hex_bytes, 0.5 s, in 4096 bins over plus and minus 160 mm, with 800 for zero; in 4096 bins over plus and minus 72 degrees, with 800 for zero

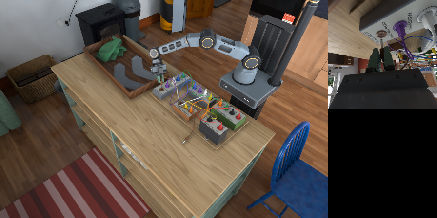R -10 1039 1197, 18 87 -46, 93 0 38, 13. Base. Camera 1171, 1 74 67, 100 -1 0

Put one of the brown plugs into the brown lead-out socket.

83281685B7F97EE804FFF800800800
